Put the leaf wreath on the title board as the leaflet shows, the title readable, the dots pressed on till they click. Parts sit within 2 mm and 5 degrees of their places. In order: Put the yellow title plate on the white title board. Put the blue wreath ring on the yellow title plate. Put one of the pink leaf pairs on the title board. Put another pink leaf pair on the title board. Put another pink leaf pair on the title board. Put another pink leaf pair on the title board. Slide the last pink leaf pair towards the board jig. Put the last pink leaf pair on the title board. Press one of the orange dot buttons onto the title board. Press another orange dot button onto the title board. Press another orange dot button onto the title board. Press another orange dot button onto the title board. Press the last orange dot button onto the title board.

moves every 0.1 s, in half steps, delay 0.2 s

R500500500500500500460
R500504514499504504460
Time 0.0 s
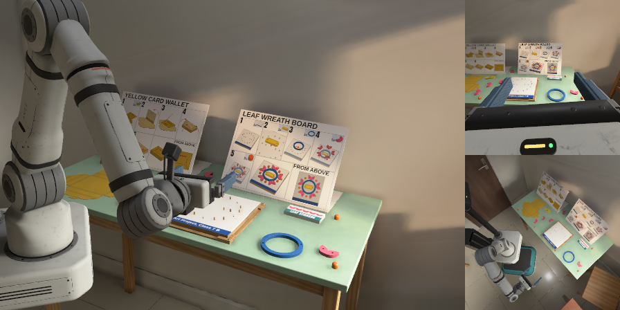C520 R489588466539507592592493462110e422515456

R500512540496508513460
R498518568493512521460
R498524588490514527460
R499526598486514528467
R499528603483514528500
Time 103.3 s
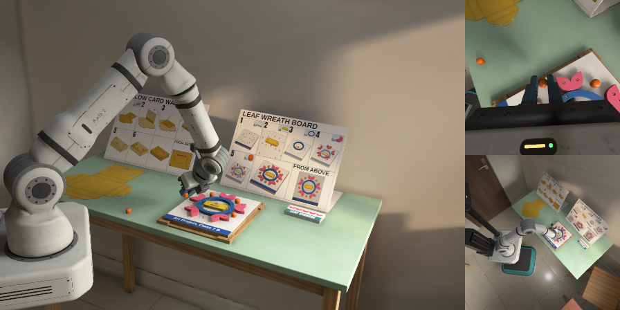C520 R470659589457572555579500561016e452538529

R506504500500502500500
hold
hold
R497506497
R497514497
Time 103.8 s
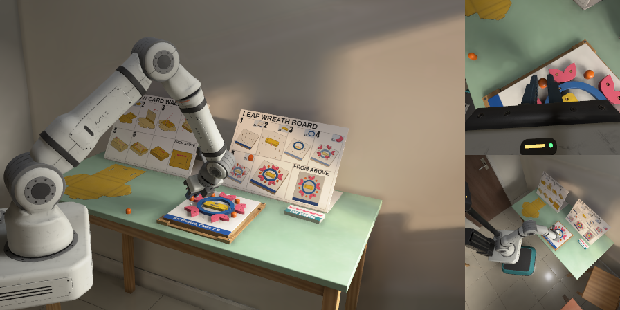C520 R472661589458572556580500560016e454540529

R497514497
R499510499
R500508500
R500510500
R500510500
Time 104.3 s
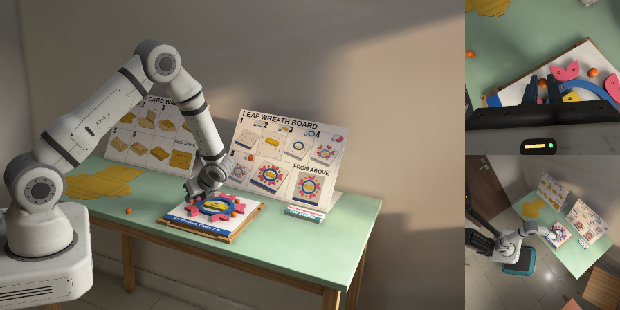C520 R472664588458572556580500560016e455541530

R500510500
R500512500
R500512500
R500512500
hold
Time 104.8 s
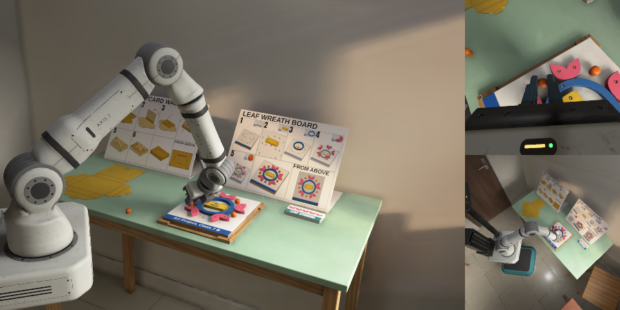C520 R472666589458571556580500560016e456543530

hold
R499504501
R499498501
hold
hold
R499498499501500499510
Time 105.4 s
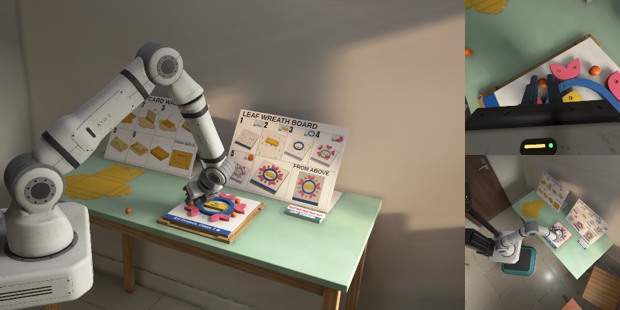C520 R472666589458572555580500560016e456543530

R499498499501500499508
hold
R499498501
R499496501
R497478500
R487460496500498500500
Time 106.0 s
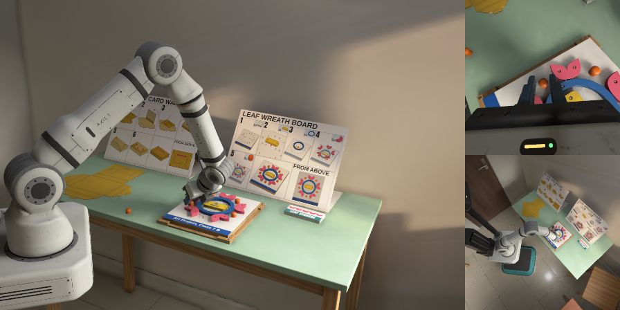C520 R472665589459572556580499560024e456542530

R456454490499496499500
R421464484496494499500
R397478480496492499500
R388490477497490497500
R385498477497490497500
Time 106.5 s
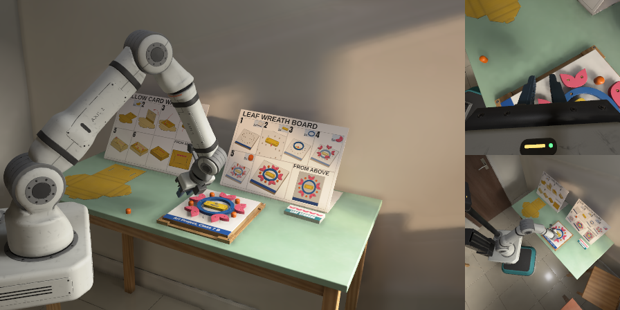C520 R461657587458573553578500562024e445532528

R385502477496490499500
R395510478496490499500
R408518479497492497500
R431524485499494499500
R452524489497494500500
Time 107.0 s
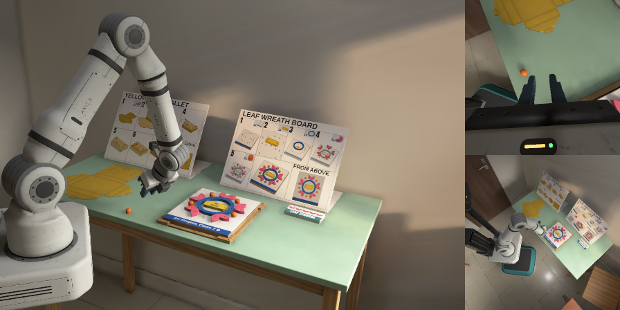C520 R433657581456576548573500568024e433525530

R477516495
R493506499
hold
hold
R489516509500500500508
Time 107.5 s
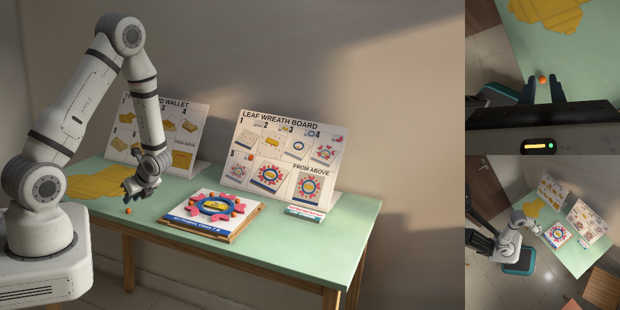C520 R424661579455577546571500571024e433527533

R480534517
R483540514
R494532506
R499522499
R500518500
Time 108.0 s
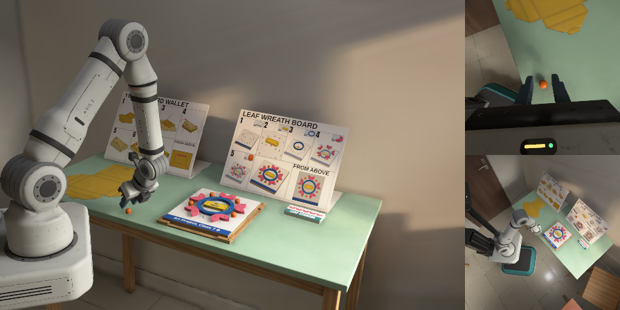C520 R421668582455577545571500571032e434532540

R500512500
hold
hold
hold
R500500500501500499477
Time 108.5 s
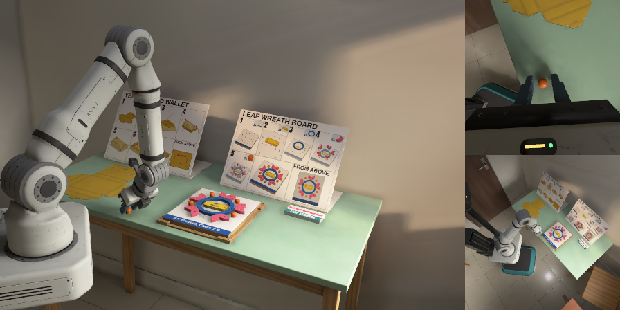C520 R421671582455577546571500570032e436534541

hold
hold
hold
hold
hold
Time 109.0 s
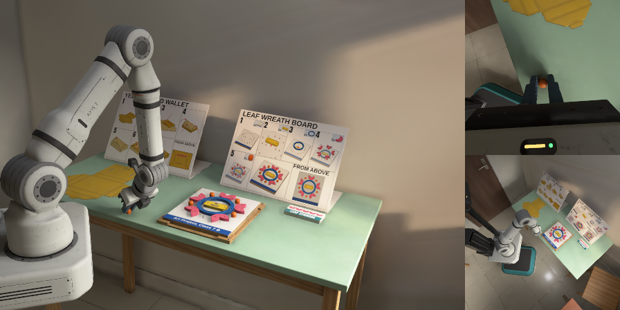C520 R421671582455577546571499570016e436534541

R500488500
R501468499500502500500
R516448496500508500500
R540436491500520500500
R569442487500528500500
R592458481500534500500
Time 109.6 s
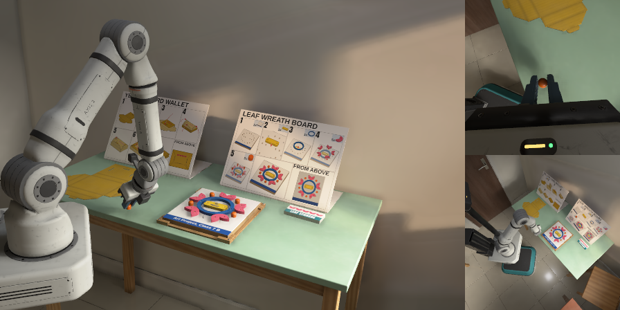C520 R424664581457577548574499568016e432527534

R606476478499536501500
R610490477499538501500
R613498477500538500500
R613500477501538499500
R613502477500536497500
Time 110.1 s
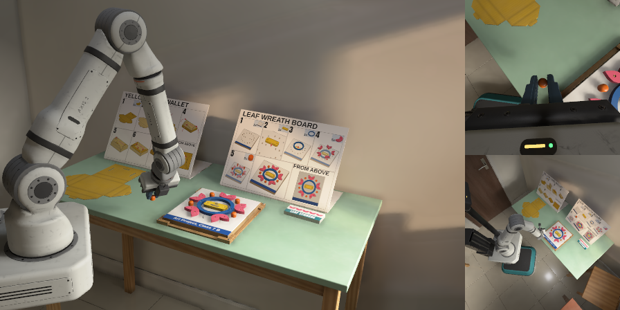C520 R448656576473576558591500542016e438524521

R610504477499536499500
R603510478499534499500
R588518482500530500500
R565522485500524500500
R542522491500516500500
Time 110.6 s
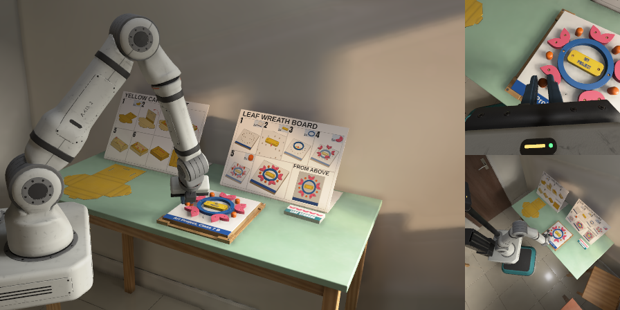C520 R474657570490577564599500515016e445526516

R525514494499510499500
R510508499
hold
hold
hold
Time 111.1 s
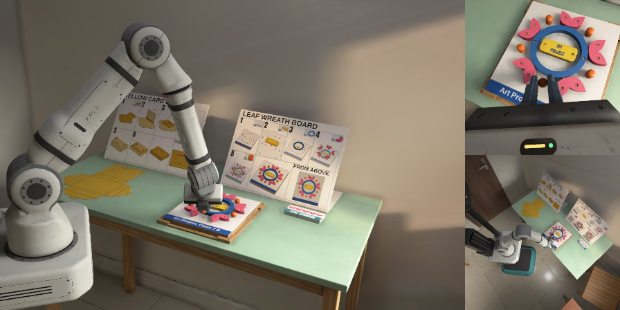C520 R484661568499577564600500502016e451530515

R499506499
R500512497
R501512499
R500510500
R497508500
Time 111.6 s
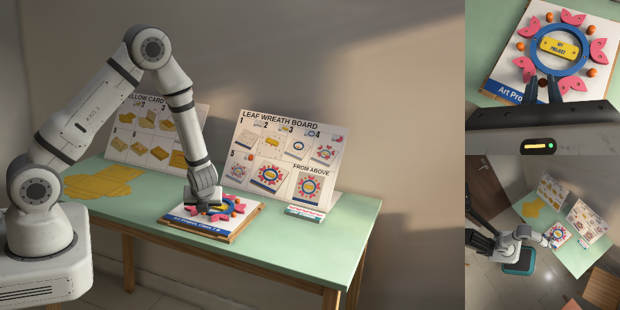C520 R484663568499577564600500502016e452531516

R499508499
R500510500
R500512500
R500512500
R500512500
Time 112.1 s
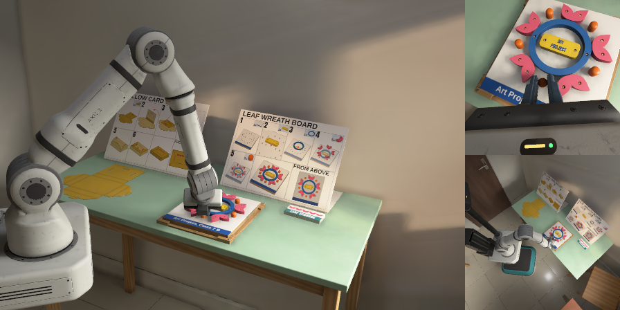C520 R484665568499577564600500502016e453533516

hold
hold
R500502500
R500498500
R500496500
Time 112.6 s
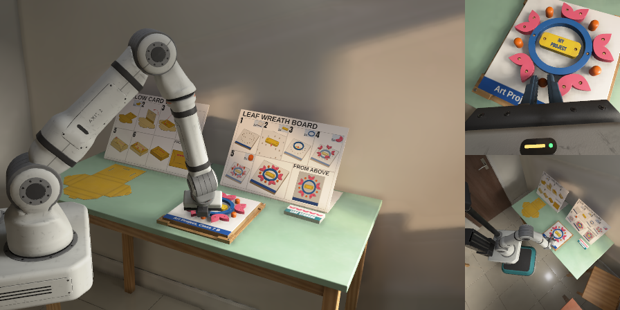C520 R484666568499576564600500502016e454534516

hold
hold
R500496500501500499510
R500496500503500500508
hold
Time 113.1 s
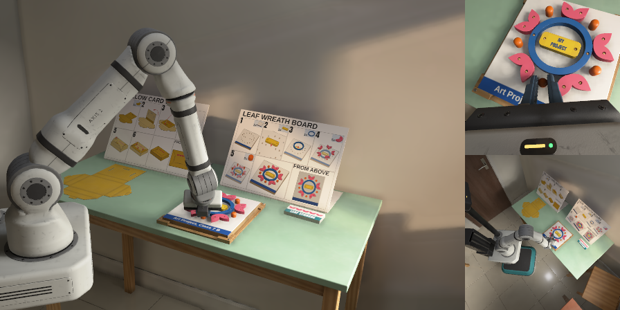C520 R484666568499577564600500502016e454533517

hold
R500494500
R499482499
R499468499
R500454500
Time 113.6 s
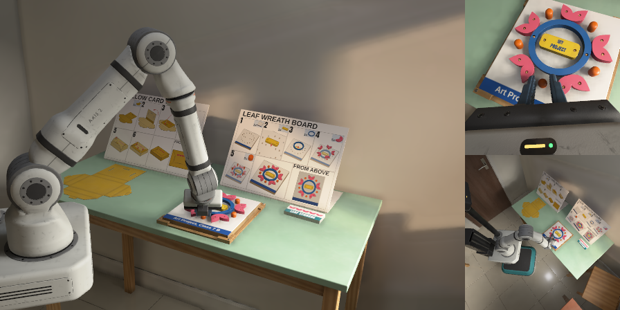C520 R484664568499576565600500502024e453532516

R500458500
R499476501
hold
hold
hold
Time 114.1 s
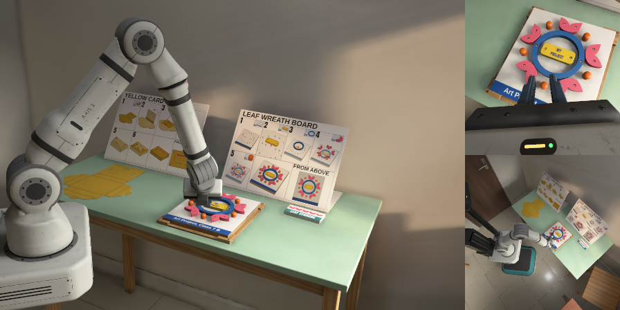C520 R484657568499576565600500501024e448527513

R497474494500500500540
R491448489500500500540
R481426476500502500540
R473420465500500500540
R470422456500500500540
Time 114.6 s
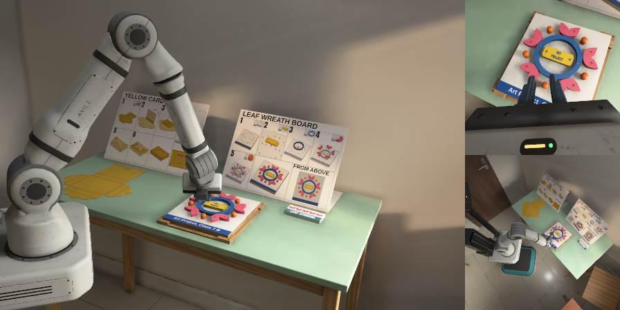C520 R482648565499576565600500501033e441521509

R467430456500500500538
R471444463
R477458472
R489478483
hold
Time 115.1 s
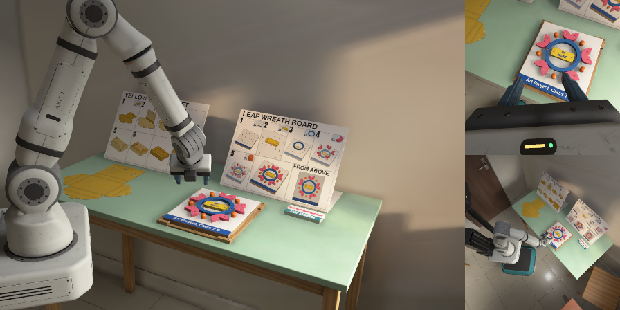C520 R475631556500576565600500501078e423511499

R500500500
hold
hold
hold
hold
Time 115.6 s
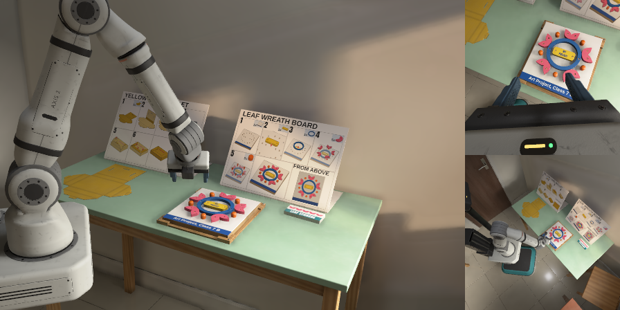C520 R474630555499576565600500501080e422511498

hold
hold
hold
hold
hold
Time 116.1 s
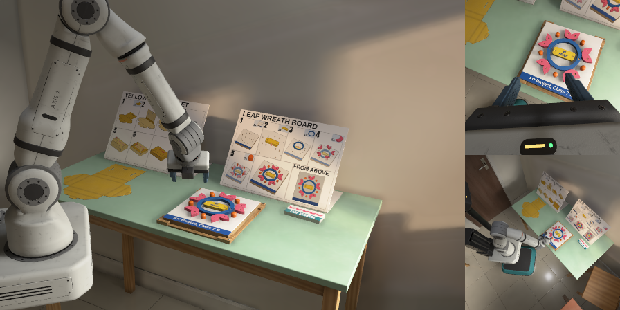C520 R475630555499576564600500501080e422511498

done
